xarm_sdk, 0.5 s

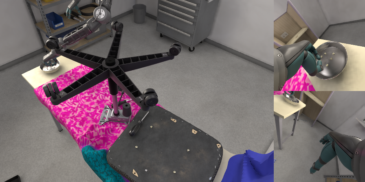R 163 -282 137, 1 0 -100, 100 0 1, 96, tips 15 -12 123, 21 106 124, 4 106 125, -13 107 122. L 606 195 43, 8 -4 -100, -93 36 -9, 0, tips 17 -35 106, 19 -53 108, 7 -44 65, -10 -42 57. Base. Camera 825 1561 1023, -42 -56 -71, -80 61 0
right.set_servo_cartesian([163.5, -281.7, 136.5, 179.7, 0.2, 89.8])
right.set_gripper_position(850)
right.move_thumb(15.0, -12.1, 123.0)
right.move_index(21.1, 105.7, 124.2)
right.move_middle(4.0, 106.4, 125.3)
right.move_ring(-12.5, 106.7, 121.6)
left.set_servo_cartesian([606.2, 195.1, 43.4, -174.7, -0.2, -111.2])
left.set_gripper_position(0)
left.move_thumb(17.4, -34.5, 106.4)
left.move_index(19.0, -53.0, 108.3)
left.move_middle(6.7, -44.4, 64.7)
left.move_ring(-9.9, -42.2, 57.4)
base.move(0.0, 0.0, 0.0)

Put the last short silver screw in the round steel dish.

right.set_servo_cartesian([161.8, -281.6, 136.3, 179.8, 0.1, 89.8])
right.move_thumb(14.9, -12.0, 123.1)
right.move_index(21.1, 105.6, 124.3)
right.move_middle(3.9, 106.3, 125.3)
right.move_ring(-12.6, 106.7, 121.6)
left.set_servo_cartesian([614.4, 198.3, 16.9, -174.6, -0.1, -111.2])
left.set_gripper_position(1)
left.move_thumb(17.5, -38.0, 104.8)
left.move_index(19.9, -48.4, 105.7)
left.move_middle(6.7, -44.4, 64.6)
left.move_ring(-9.9, -42.3, 57.3)
